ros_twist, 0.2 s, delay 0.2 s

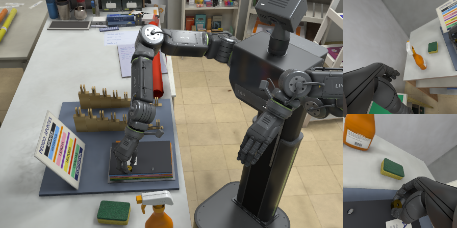R 621 -117 62, 0 0 -100, 98 21 0, 13, tips 12 26 104, 21 51 105, 4 52 105, -8 33 51, -18 33 47. L 444 223 306, 0 0 -100, -100 0 0, 81, tips 13 10 103, 18 -89 104, 3 -90 105, -11 -90 102, -24 -88 86. Base. Camera 1039 564 990, -50 -56 -66, -75 66 1

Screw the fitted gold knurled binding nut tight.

right_twist: {linear: {x: -0.004, y: -0.003, z: -0.004}, angular: {x: 0.02, y: 0.02, z: -0.23}}
right_gripper: {position: 0.000}
right_thumb: {thumb_x: 0.008, thumb_y: 0.022, thumb_z: -0.010}
right_index: {index_x: 0.001, index_y: -0.014, index_z: -0.003}
right_middle: {middle_x: -0.002, middle_y: -0.015, middle_z: -0.008}
right_ring: {ring_x: 0.000, ring_y: 0.005, ring_z: -0.004}
right_little: {little_x: -0.003, little_y: 0.000, little_z: -0.006}
left_twist: {linear: {x: 0.000, y: 0.000, z: 0.000}, angular: {x: 0.00, y: 0.00, z: 0.00}}
left_gripper: {position: 0.081}
left_thumb: {thumb_x: 0.000, thumb_y: 0.000, thumb_z: 0.000}
left_index: {index_x: 0.000, index_y: 0.000, index_z: 0.000}
left_middle: {middle_x: 0.000, middle_y: 0.000, middle_z: 0.000}
left_ring: {ring_x: 0.000, ring_y: 0.000, ring_z: 0.000}
left_little: {little_x: 0.000, little_y: 0.000, little_z: 0.000}
cmd_vel: {linear: {x: 0.000, y: 0.000}, angular: {z: 0.00}}
